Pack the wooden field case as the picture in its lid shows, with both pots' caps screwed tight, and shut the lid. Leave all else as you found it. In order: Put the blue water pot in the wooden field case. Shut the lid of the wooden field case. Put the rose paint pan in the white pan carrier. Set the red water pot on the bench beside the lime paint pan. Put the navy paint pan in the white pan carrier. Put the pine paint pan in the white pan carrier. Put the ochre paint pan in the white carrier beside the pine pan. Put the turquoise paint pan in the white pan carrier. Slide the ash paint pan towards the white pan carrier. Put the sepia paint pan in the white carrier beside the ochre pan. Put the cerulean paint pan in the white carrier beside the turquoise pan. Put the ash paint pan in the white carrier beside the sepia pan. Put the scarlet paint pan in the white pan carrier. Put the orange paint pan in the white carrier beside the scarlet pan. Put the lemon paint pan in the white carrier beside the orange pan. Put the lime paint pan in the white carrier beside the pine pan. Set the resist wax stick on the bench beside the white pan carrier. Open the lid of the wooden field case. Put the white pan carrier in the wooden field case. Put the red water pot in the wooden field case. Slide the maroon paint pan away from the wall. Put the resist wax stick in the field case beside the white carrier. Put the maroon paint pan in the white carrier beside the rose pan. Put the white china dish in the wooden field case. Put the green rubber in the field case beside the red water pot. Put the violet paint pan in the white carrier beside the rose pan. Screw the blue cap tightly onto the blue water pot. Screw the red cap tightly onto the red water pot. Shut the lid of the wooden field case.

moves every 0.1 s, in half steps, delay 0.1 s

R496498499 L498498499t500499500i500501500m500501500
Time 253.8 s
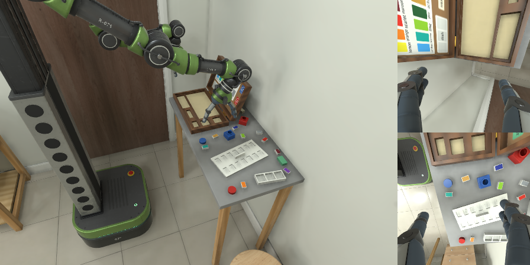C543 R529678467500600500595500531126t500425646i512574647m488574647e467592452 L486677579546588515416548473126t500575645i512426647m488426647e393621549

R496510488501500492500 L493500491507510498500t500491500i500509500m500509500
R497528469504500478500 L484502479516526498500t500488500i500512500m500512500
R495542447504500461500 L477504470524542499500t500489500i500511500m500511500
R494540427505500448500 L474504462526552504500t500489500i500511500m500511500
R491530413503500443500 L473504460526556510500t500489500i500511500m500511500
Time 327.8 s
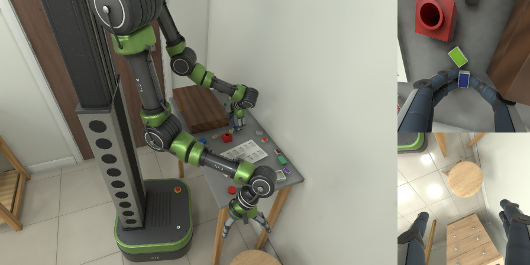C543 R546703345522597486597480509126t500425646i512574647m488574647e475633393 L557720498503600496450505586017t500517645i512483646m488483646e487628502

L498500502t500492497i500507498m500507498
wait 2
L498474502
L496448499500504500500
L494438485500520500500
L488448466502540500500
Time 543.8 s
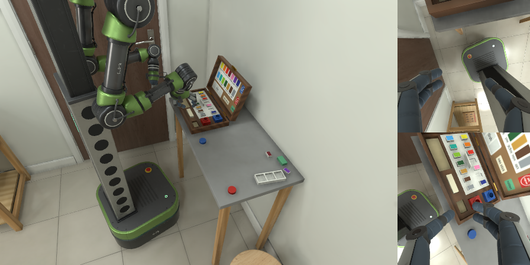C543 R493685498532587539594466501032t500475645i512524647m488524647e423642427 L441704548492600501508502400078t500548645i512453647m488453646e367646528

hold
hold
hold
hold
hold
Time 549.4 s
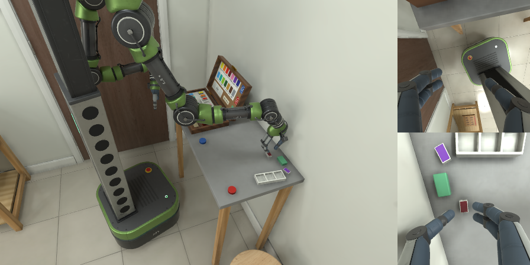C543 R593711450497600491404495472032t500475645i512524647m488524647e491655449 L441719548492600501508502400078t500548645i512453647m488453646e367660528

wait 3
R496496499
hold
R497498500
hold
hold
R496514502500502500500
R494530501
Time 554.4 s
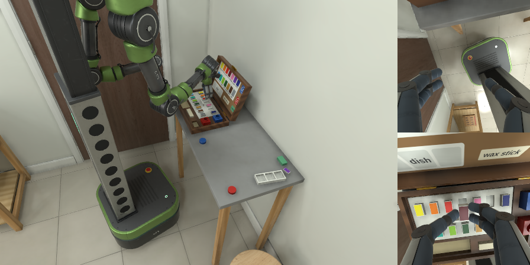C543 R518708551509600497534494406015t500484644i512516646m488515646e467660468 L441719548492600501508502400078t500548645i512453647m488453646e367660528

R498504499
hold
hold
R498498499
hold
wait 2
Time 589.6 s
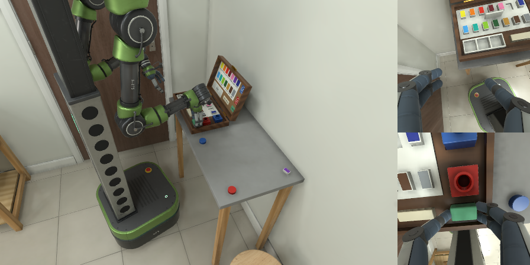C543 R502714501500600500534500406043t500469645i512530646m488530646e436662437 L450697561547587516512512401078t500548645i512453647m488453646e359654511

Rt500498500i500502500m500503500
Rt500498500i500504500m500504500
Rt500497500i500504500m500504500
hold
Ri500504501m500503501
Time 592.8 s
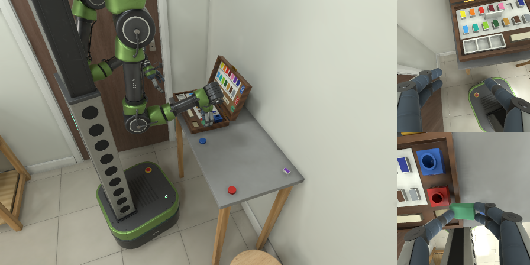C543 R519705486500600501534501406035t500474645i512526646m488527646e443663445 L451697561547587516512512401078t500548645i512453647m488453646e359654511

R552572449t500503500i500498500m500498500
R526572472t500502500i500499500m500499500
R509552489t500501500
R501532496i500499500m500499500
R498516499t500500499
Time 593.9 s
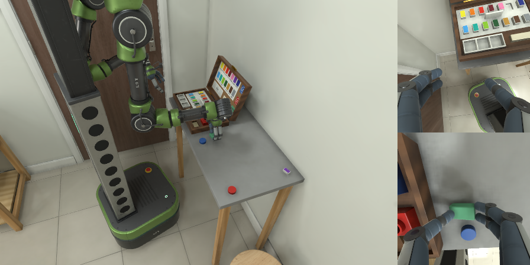C543 R526717479500600501535501406035t500475644i512527647m488528646e447663447 L450697561547587516512512401078t500548645i512453647m488453646e359654511

hold
R498514499t500501500i500498500m500498500
R498516499t500500499i500501500m500501500
R497518500t500498500i500502500m500502500
Rt500496501i500502500m500502500
Rt500494502i500503500m500503500
R498514499t500488503i500507500m500508500
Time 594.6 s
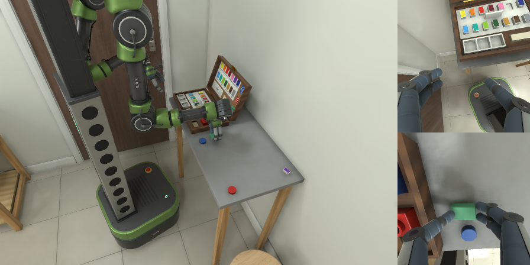C543 R526718479500600501535501406037t500476642i512530647m488530647e447663447 L450697561547587516512512401078t500548645i512453647m488453646e359654511

Rt500482503i500509500m500509500
Rt500481503i500507500m500506500
hold
Rt500499500i500501500
R498490499t500504500
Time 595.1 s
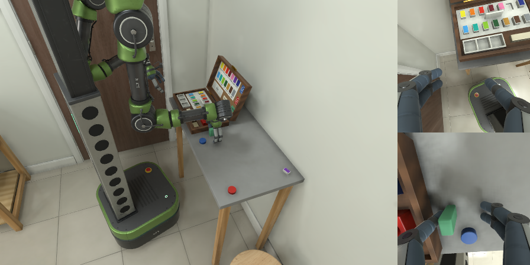C543 R526720479500600500535500406066t500455646i512539647m488538647e447664447 L451697561547587516512512401078t500548645i512453647m488453646e359655511

R497472500
R497452500
R498436499
R498440499t500501500
R500468500
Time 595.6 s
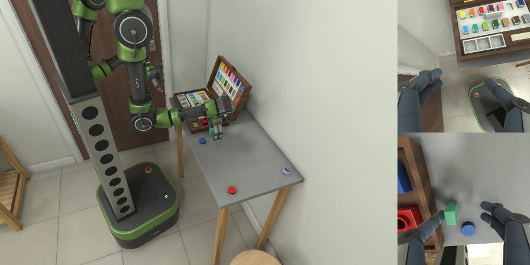C543 R525712479500600500535500406062t500460646i512539647m488538647e447664447 L451697561547587516512512401078t500548645i512453647m488453646e359654511

R500496500
R500510500
R498510499
hold
hold
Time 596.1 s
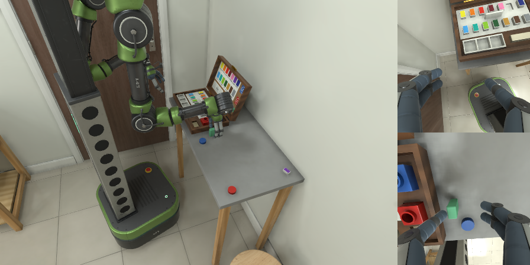C543 R526711479500600500534500406061t500460646i512539647m488538647e447664447 L451697561547587516512512401078t500548645i512453647m488453646e359654511

hold
R499502502
R498506503
R498508503
R499508502
R498504499
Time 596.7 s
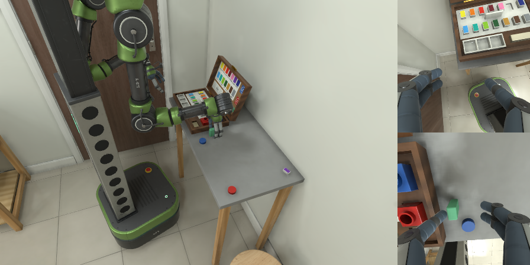C543 R525712479500600500535500406061t500460646i512539647m488538647e447664447 L451697561547587516512512401078t500548645i512453647m488453646e359654511

R501500496
R502496491
R503494490
R503494487
R504494485
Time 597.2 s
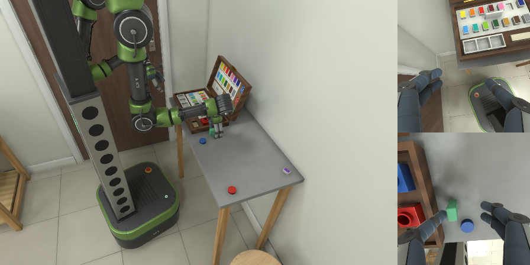C543 R526712478500600500535500406061t500460646i512539647m488538647e447664447 L451697561547587516512512401078t500548645i512453647m488453646e359654511

R503494482
R506494482
R506494482
R505494484
R503494490
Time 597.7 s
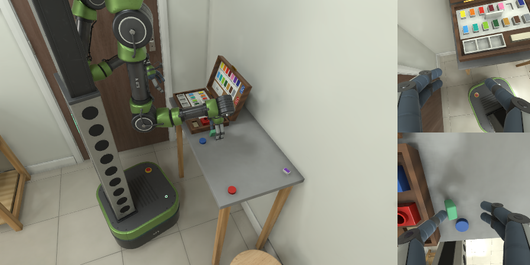C543 R527711474500600500535500406061t500460646i512539647m488538647e448664447 L451697561547587516512512401078t500548645i512453647m488453646e359654511

R501492496
R498492503
R494494511
R491498515
R492502517
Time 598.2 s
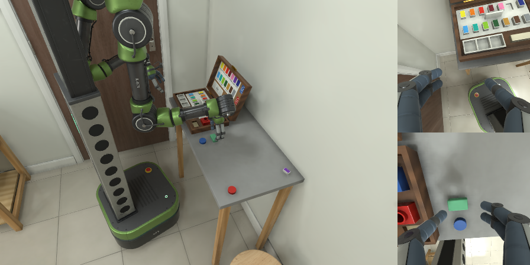C543 R527709475500600500534500406061t500460646i512539647m488538647e448664447 L451697561547587516512512401078t500548645i512453647m488453646e359654511

R493502512
hold
hold
hold
R496490505
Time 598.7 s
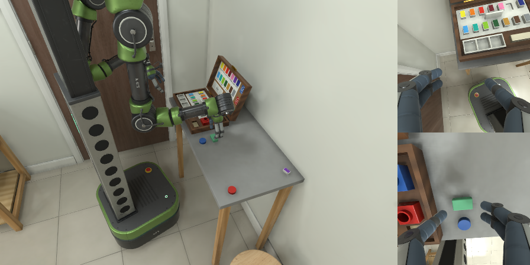C543 R526710477500600500535500406061t500460646i512539647m488538647e448664447 L451697561547587516512512401078t500548645i512453647m488453646e359654511

R495484509
R495490509
R498502506
R499510502
hold
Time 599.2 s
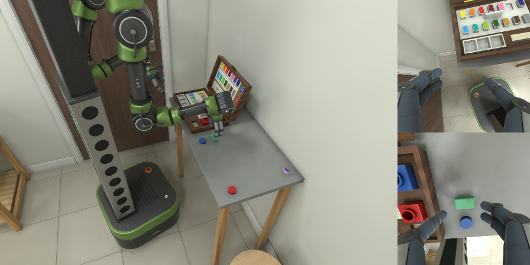C543 R526709478500600500535500406061t500460646i512539647m488538647e448664447 L451697561547587516512512401078t500548645i512453647m488453646e359654511

R498504499
hold
hold
hold
R501516498
R501534496501502498500
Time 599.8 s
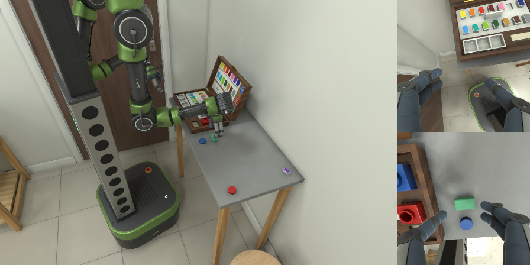C543 R526710478500600500535500406061t500460646i512539647m488538647e447664447 L451697561547587516512512401078t500548645i512453647m488453646e359654511

R501546496
R500546497t500504500i500496500m500496500
R498536499500500500500t500512500i500488500m500489500
R497524500t500504500i500496500m500496500
Rt500502500i500498500m500498500
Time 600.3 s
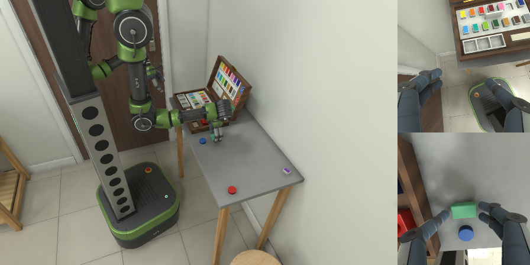C543 R526719477500600500534500406047t500468646i512532647m488532647e447664447 L451697561547587516512512401078t500548645i512453647m488453646e359654511

Rt500502500i500498500m500499500
Rt500509498i500493499m500493499
Rt500503500i500496500m500497500
Rt500503499i500497499
Rt500509498i500492498m500493499
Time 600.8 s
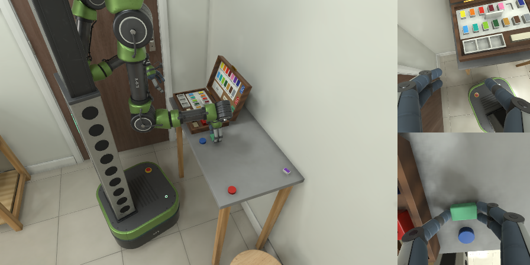C543 R526719477500600500534500406045t500469646i512531647m488531647e447663447 L451697561547587516512512401078t500548645i512453647m488453646e359654511

Rt500516495i500487497m500488497
Rt500516495i500487497m500487497
Rt500516496i500486497m500487497
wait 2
R498474499
R496452502
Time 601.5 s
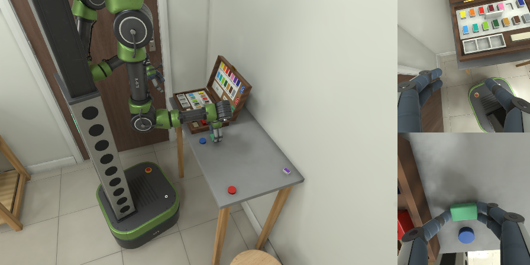C543 R526719477500600500534500406042t500471645i512530647m488530647e447664447 L451697561547587516512512401078t500548645i512453647m488453646e359654511

R478436521
R457438543
R434446563
R421452576500498500500
R414458582
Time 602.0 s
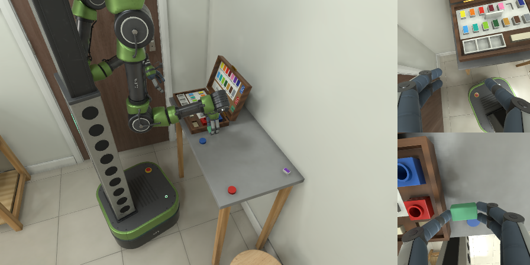C543 R519707485500600500534500406042t500471645i512530647m488530647e441663444 L451697561547587516512512401078t500548645i512453647m488453646e359654511

R414464582
R425484571
R439506556
R463526535
R482536517
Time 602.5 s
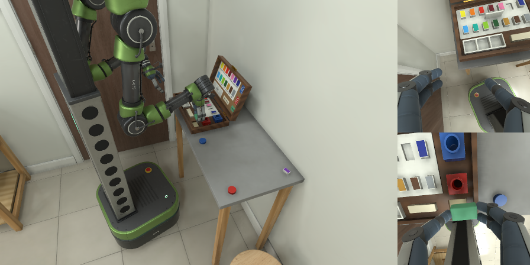C543 R503703500500600499535499406042t500471645i512530647m488530647e437662438 L451697561547587516512512401078t500548645i512453647m488453646e359654511

R495532504
R500522500
hold
hold
hold
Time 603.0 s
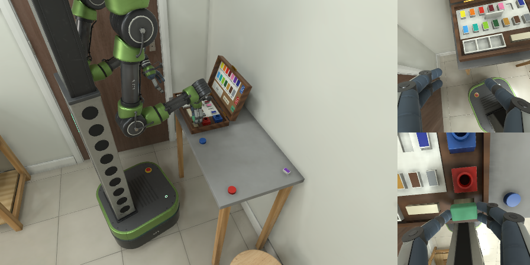C543 R502709501500600500535500406042t500471645i512530647m488530647e436662438 L451697561547587516512512401078t500548645i512453647m488453646e359654511

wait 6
R498510499500502500500
R498520499500504500500
R498530499
R500530500
R498524499
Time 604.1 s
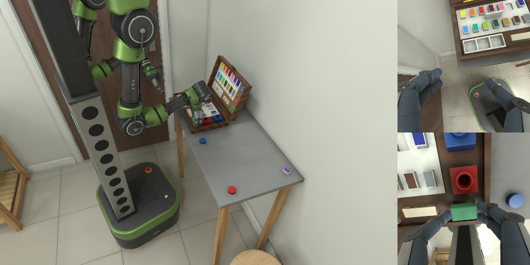C543 R502712501500600500533500406042t500471645i512530647m488530647e436662437 L451697561547587516512512401078t500548645i512453647m488453646e359654511

R500514500
hold
Rt500511498i500489498m500490498
Rt500504499i500496499m500496499
R497500500t500499500i500501500m500501500
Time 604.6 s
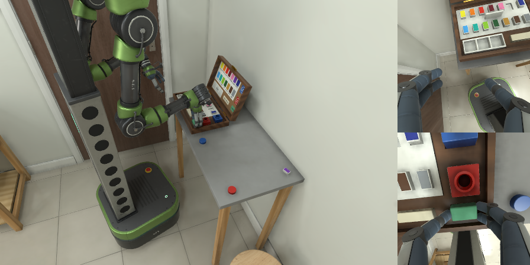C543 R502715501500600500533500406043t500470645i512530647m488530647e436662437 L451697561547587516512512401078t500548645i512453647m488453646e359654511

Rt500498500i500502500m500502500
Rt500497500i500503500m500503500
R500500500t500497500i500504500m500504500
Rm500503500
Rt500498500
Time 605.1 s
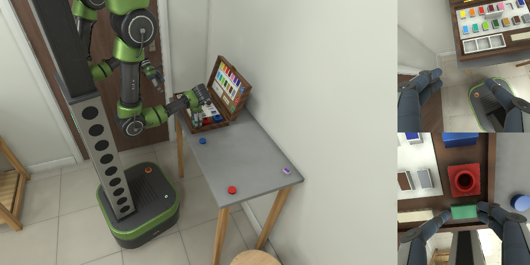C543 R502715502500600500533500406051t500466645i512534647m488534647e436662437 L451697561547587516512512401078t500548645i512453647m488453646e359654511

hold
Ri500502500
Rm500502500
hold
Ri500503500
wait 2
R500470497502500497500m500502500
R501444496506498495500i500503500
R505440491515486484500t500499500i500501500m500501500
R511458486525470471500t500504500i500496500m500496500
